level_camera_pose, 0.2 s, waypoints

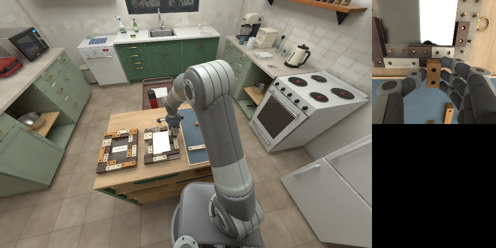R -81 723 529, -1 100 7, -19 -7 98, 25, tips 0 -26 176, 30 21 178, 0 22 178, -30 21 178. Base. Camera 815, 0 78 63, 100 0 0
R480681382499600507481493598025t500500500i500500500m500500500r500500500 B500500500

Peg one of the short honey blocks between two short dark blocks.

R467681386498600507481493598010t500508498i500495498m500497499r500496499
